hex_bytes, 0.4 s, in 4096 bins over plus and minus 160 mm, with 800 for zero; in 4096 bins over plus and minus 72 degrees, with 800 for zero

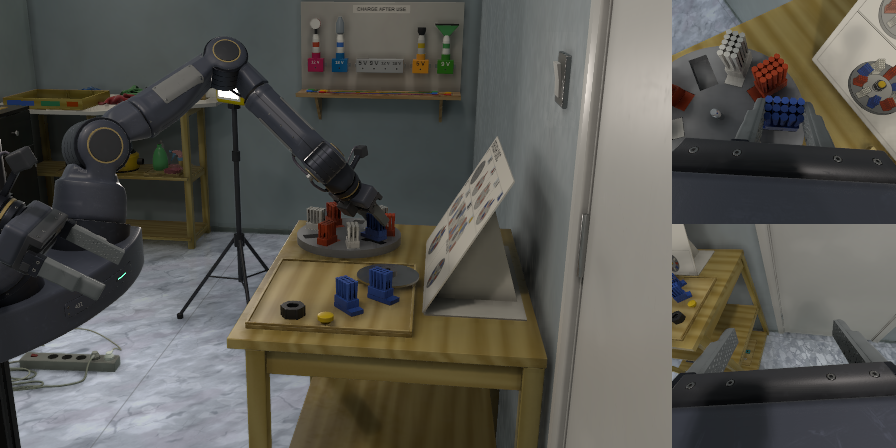R -293 343 892, 86 50 6, 7 0 -100, 110. L 92 510 1664, 52 70 50, 70 0 -72, 40. Base. Camera 591, 0 30 95, 100 0 0

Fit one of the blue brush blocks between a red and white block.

8008008008008008000007957FF8697F8805802B87800800800
